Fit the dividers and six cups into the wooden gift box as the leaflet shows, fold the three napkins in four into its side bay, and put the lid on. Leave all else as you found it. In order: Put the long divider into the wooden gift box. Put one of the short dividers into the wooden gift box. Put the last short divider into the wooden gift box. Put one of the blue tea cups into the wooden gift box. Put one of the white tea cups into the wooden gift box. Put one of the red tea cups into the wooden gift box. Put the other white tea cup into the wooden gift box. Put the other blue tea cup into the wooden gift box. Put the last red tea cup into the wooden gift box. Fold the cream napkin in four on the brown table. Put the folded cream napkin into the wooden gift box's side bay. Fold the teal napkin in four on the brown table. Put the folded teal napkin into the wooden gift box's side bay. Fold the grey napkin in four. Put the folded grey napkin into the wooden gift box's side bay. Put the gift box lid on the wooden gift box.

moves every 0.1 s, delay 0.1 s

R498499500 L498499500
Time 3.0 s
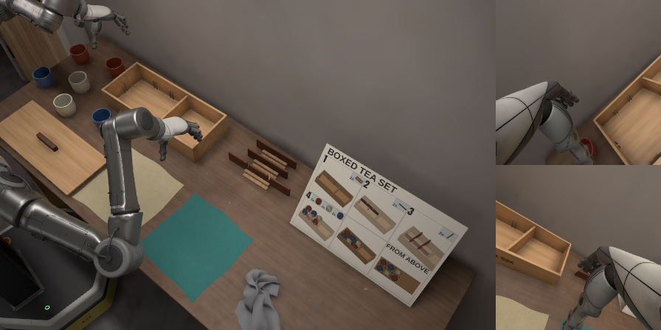C556 R436777454500600500575500566104t509490633i525612635m507613635r489613631e406774363 L372762557500600500425500434104t509510633i525388635m506387635r489387631e278740582

hold
Rr500489501
Rr499455493
Ri501500500r499437468
Rr500448443
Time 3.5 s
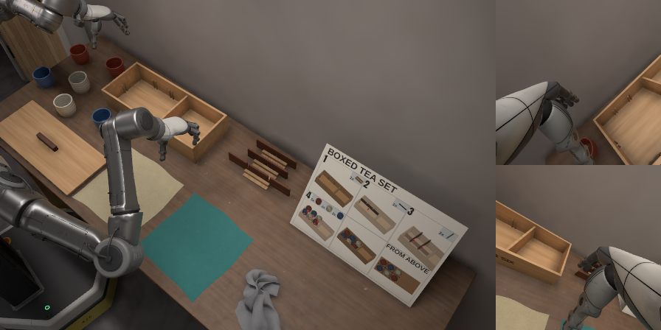C556 R436777454500600500575500566104t509490633i525612635m507613635r488555611e406774363 L371762557500600500425500434104t509510633i525388635m506387635r489387631e278740582

Rr500477450
Rr501496474
hold
Rt500502501i500499500r501500498
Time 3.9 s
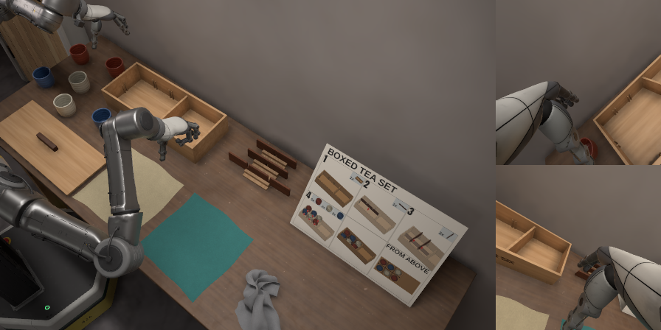C556 R436777454500600500575500566104t509490633i526612635m507613635r489543572e406774363 L371762557500600500425500434104t509510633i525388635m506387635r489387631e278740582

R501499500t501506501i500496501m500496500
R504500500t501509501i500493500m500493500
R509501499500499500500t502510500i500491500m500490500
R513502499500498500500i500490500m500490500
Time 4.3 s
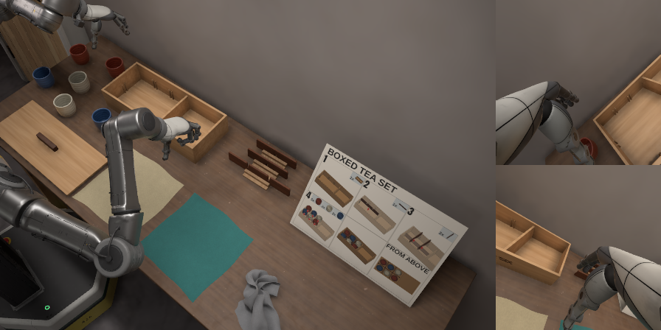C556 R439777453499600500574500567086t510501636i526602635m506604635r489543571e406775363 L371762557500600500425500434104t509510633i525388635m506387635r489387631e278740582

R516503499i500490500m500489500
R518504499500498499500t500502499i500490500m500489500
R518504499500498499500t501505500i500490500m500489500
R518504498500498499500t501509500i500489500m500489500
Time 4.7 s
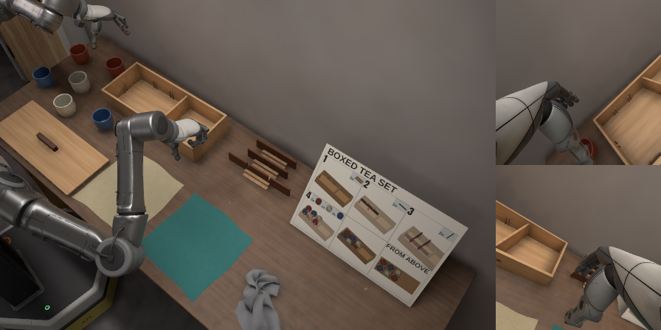C556 R447779453499600500572501569071t511504634i526591636m506591635r489543571e406776364 L372762557500600500425500434104t509510633i525388635m506387635r489387631e278740582

R519503499t502510500i500489500m500490500
R519503499500499500500t502511500i500489500m500490500
R519503499500498500500t502511500i500495500m500495500
R519503499500498499500t502510500i500497500m500495500
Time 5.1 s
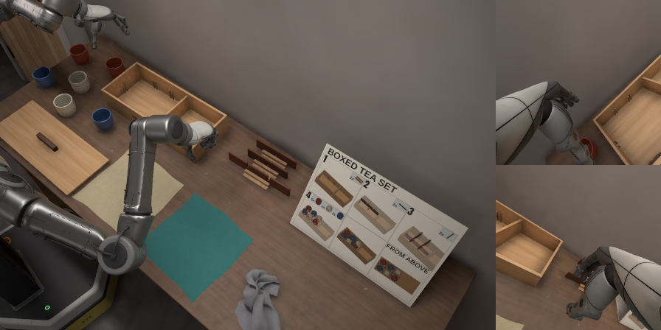C556 R456781452499600500570501571045t513517634i526578636m506579635r489543571e407777366 L372762557500600500425500434104t509510633i525388635m506387635r489387631e278740582

R518504499500498499500t500504499i500496499m500497499
R518504498500498499500t501515497i499490498m500489497r500501498
R519503498t500500501i499500500m501500500r500501500
R519503499501499499500t500501501i500501501m500500501r500500501
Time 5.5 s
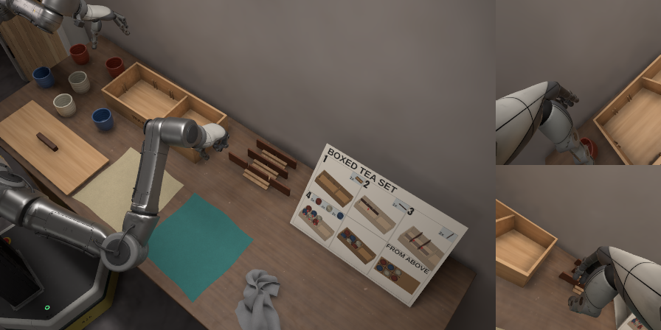C556 R466784452500600500568501573030t515527634i525573635m507574634r489544570e408778369 L371762557500600500425500434104t509510633i525388635m506387635r489387631e278740582

R518503499501498499500t499496502i501505501m500505502
R518504499500498499500t500499500
R519504499500498499500
R519503499500498499500
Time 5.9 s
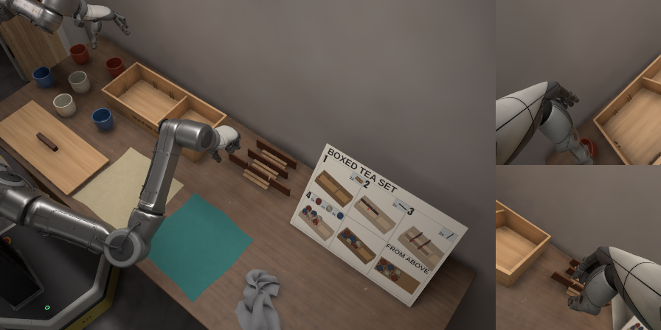C556 R475786451500600500566500575036t514525634i526576635m507577636r489543572e409778372 L372762557500600500425500434104t509510633i525388635m506387635r489387631e278740582

R518503499
R518503499500498500500
R519503499
R519503499500498499500
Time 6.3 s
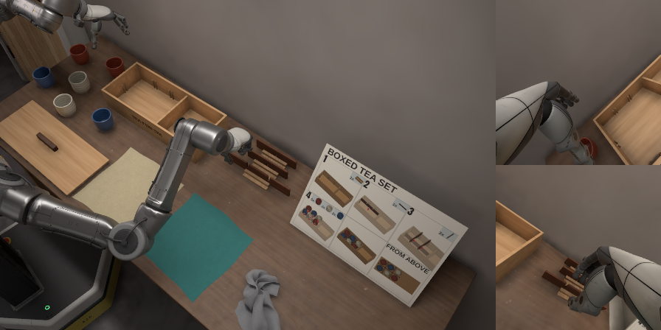C556 R482788451499600500564501577036t514525634i526576635m507577636r489543572e411778377 L371762557500600500425500434104t509510633i525388635m506387635r489387631e278740582

R517503499
R516502499500499499500
R513502499500499499500
R509501500500499499500
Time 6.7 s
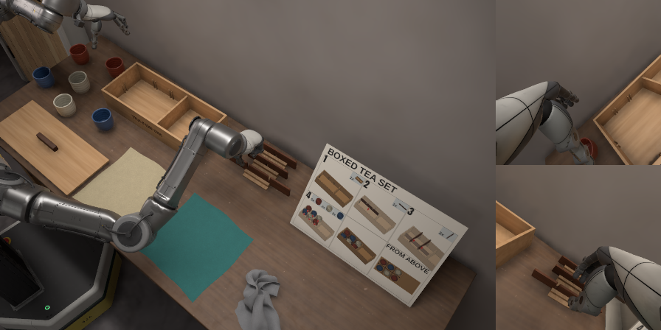C556 R490790450499600500562500578036t514525634i526576635m507577636r489543572e413777382 L372762557500600500425500434104t509510633i525388635m506387635r489387631e278740582

R505500500
hold
hold
hold
hold
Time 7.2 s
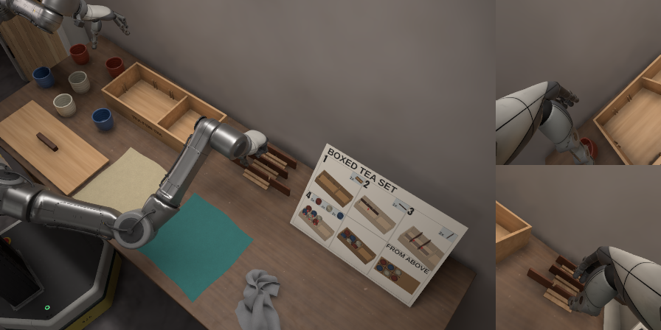C556 R492790450500600500562500579036t514525634i526576635m507577636r489543572e413777383 L371762557500600500425500434104t509510633i525388635m506387635r489387631e277740582

hold
R497497500
hold
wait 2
R500502500
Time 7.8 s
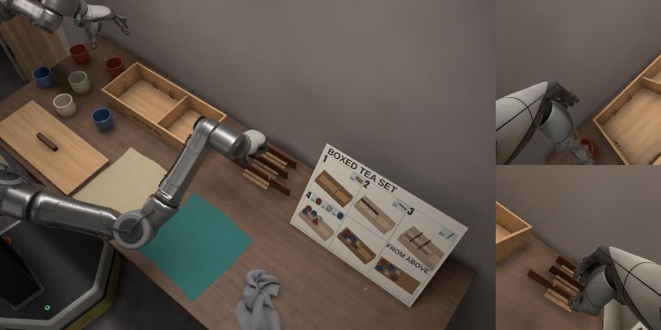C556 R491790450500600500562500579036t514525634i526576635m507577636r489543572e413777383 L371762557500600500425500434104t509510633i525388635m506387635r489387631e277740582

R501505501
R503510502
R505513503
R506515504
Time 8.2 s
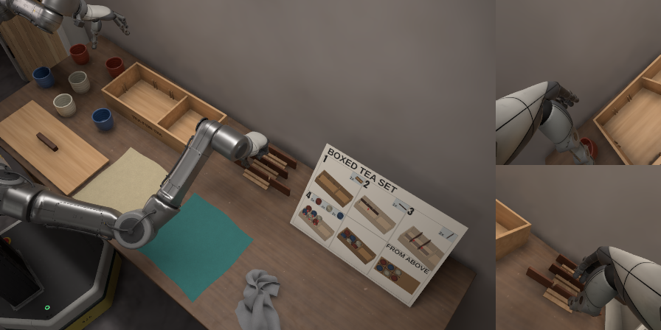C556 R493794451500600500562500579036t514525634i526576635m507577636r489543572e413778385 L371762557500600500425500434104t509510633i525388635m506387635r489387631e278740582

R506516504
R505517503
R504517503
R503518502
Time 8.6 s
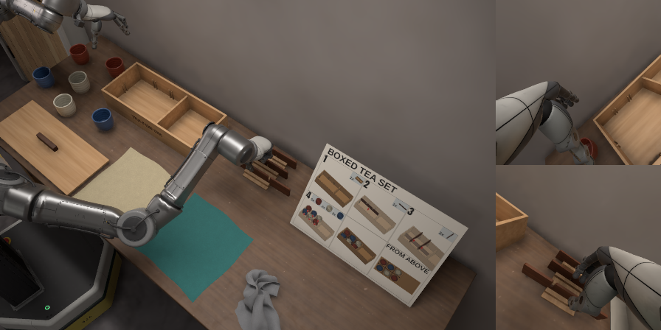C556 R496803453500600500562500579036t514525634i526576635m507577636r489543572e413782387 L372762557500600500425500434104t509510633i525388635m506387635r489387631e278740582

R501518501500499499500
R500517500
R499515500500500500500
R498512500
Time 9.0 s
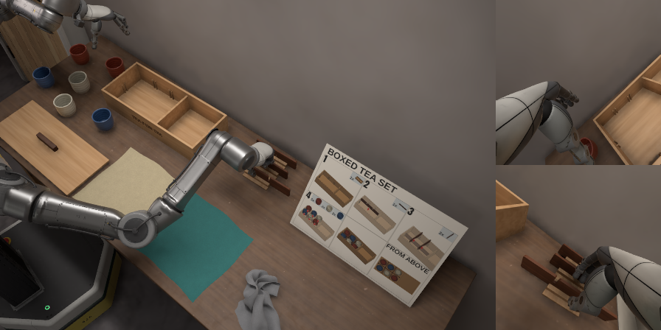C556 R497810453500600500561500579036t514525634i526576635m507577636r489543572e413786387 L372762557500600500425500434104t509510633i525388635m506387635r489387631e277740582

R498508500
R498503500
hold
hold
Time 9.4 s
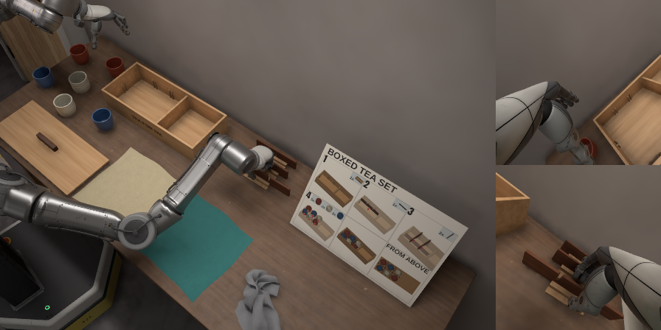C556 R497813453500600500561500579036t514525634i526576635m507577636r489543572e412787387 L372762557500600500425500434104t509510633i525388635m506387635r489387631e277740582

hold
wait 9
R500500500t500501500i500499500m500498500
Rt501505500i500495500m500495500
R500500501m500494500
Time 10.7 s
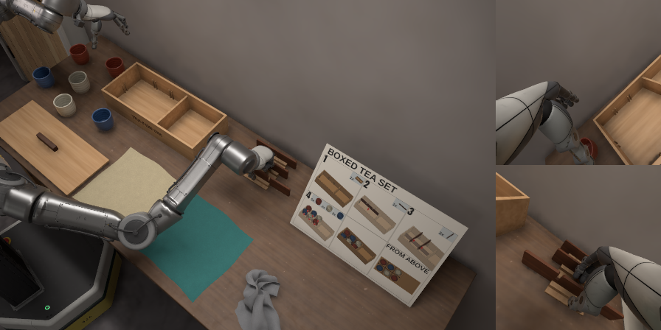C556 R497813453500600500561500579032t515526634i526575635m507575636r489543572e412787387 L372762557500600500425500434104t509510633i525388635m506387635r489387631e278740582

R500500500t501504500i500495500m500494500
R500500500t501504500i500496500
Rt500502499i499498499m500498499
Rt501514496i499493498m500493497r500500498
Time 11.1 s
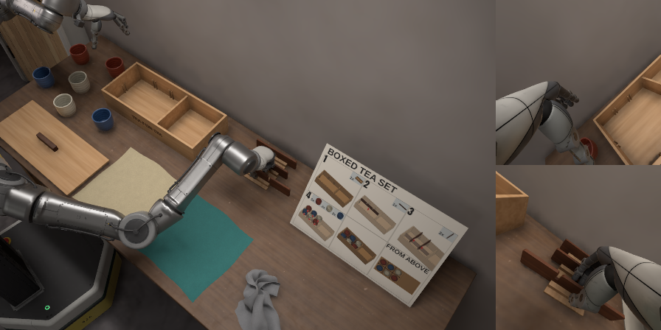C556 R498814453500600500561500579021t515531634i526569635m507569635r489543572e412787388 L372762557500600500425500434104t509510633i525388635m506387635r489387631e278740582

Rt500501500i500499500m501500500r500500499
Rt500503500i500499500m500498500
Rt499493502i500503501m500502501r500500501
Rt500499502i500498501m500497501
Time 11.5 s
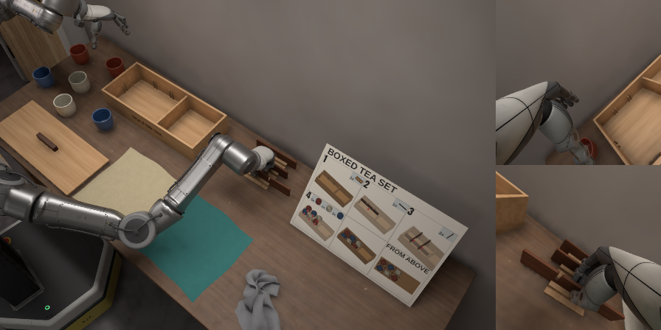C556 R498813453500600500561500579015t516535633i525567635m507566635r489543571e412787388 L371762557500600500425500434104t509510633i525388635m506387635r489387631e278740582

Rt500501501m500496501
Rt501504500i500495500m500495500
Rt501506500i500494500m500494500
Ri500494500m500495500
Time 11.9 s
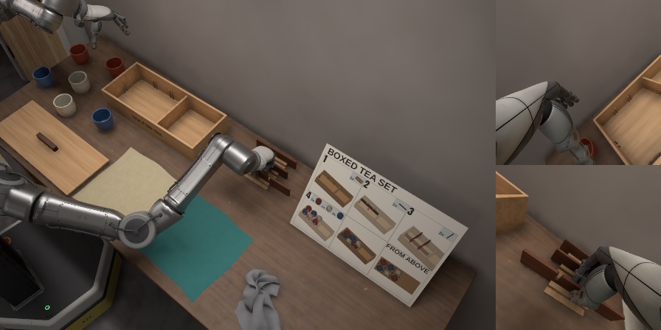C556 R498813453500600500561500579008t516537634i525563636m507561635r489543571e412787388 L372762557500600500425500434104t509510633i525388635m506387635r489387631e278740582

Rt501504500i500494500m500495500
Rt500502499i500495499m500498499
Rt502517494i498492497m499492496r500500498
Rt504532485i497487493m498486491r500500497
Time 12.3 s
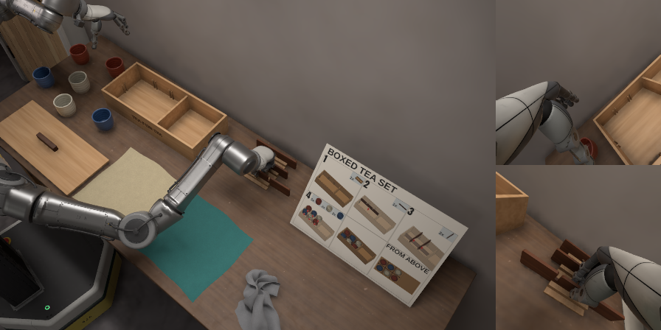C556 R498813453500600500561500579002t517539634i525558636m507558635r489543571e412787388 L372762557500600500425500434104t509510633i525388635m506387635r489387631e278740582

Rt505539479i496483491m498482489r500500497
Rt505537480i496482491r500500497
Rt504537480r500500497
Rt504536481m498482489r500500497
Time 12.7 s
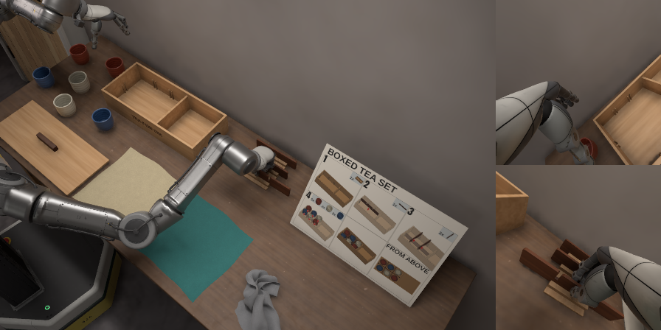C556 R498813453500600500561500579000t517542633i527557635m507558635r489544566e412787388 L372762557500600500425500434104t509510633i525388635m506387635r489387631e278740582

Rt504536481r500501497
Rt504536481r500501497
Rt504536480r500501497
R498496500t504536480r500501497
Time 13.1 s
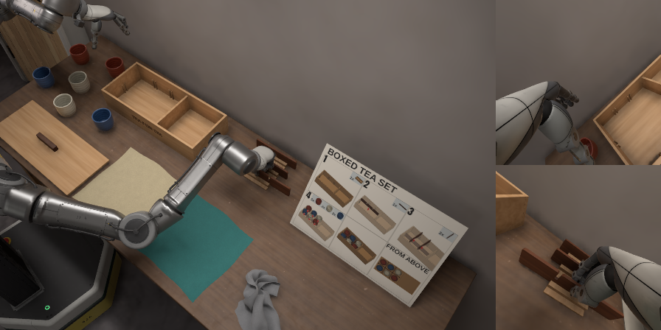C556 R498813453500600500561500579000t517542633i527557635m508558635r489545563e412787388 L372762557500600500425500434104t509510633i525388635m506387635r489387631e277740582

R498494500t504536481
R498490500t505536481r500501499
R498488500t505536481r500501499
R498486500t505536481
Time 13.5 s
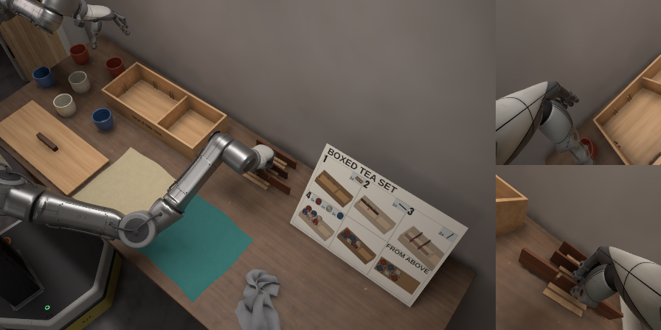C556 R498810453500600500561500579000t517542633i527557635m508558635r489546560e413786388 L372762557500600500425500434104t509510633i525388635m506387635r489387631e277740582

R499486500t505536481
R499486499t505536481
R498486500t505536481
R498486500t505536481m497481489
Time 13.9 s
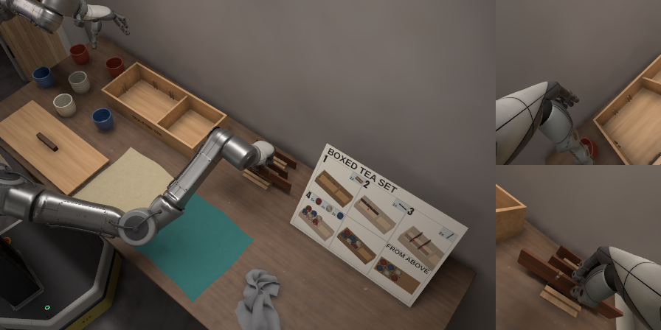C556 R498805453500600500561500579000t517542633i527557635m508558635r489546560e413783388 L372762557500600500425500434104t509510633i525388635m506387635r489387631e278740582

R498488500t505536481
R499490500t505536481
R499492500t505536481
Rt505536481i494482491
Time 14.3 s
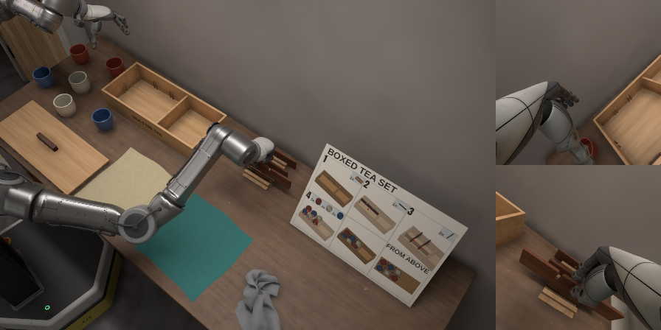C556 R498801453500600500561500579000t517542633i527557635m505558635r489546560e414781389 L372762557500600500425500434104t509510633i525388635m506387635r489387631e278740582

R498498500t505536481
Rt505536481
Rt505536481i500479490m500484490
Rt504535481
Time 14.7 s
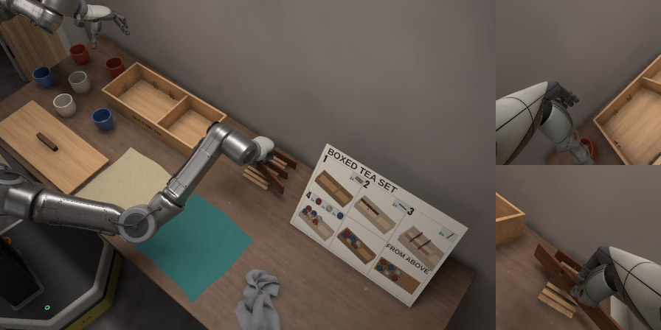C556 R498801453500600500561500579000t517542633i524559635m506557635r489546560e414781389 L372762557500600500425500434104t509510633i525388635m506387635r489387631e278740582

Rt504535481
Rt504536481i495481491m499482489
Rt504536481
Rt504536481
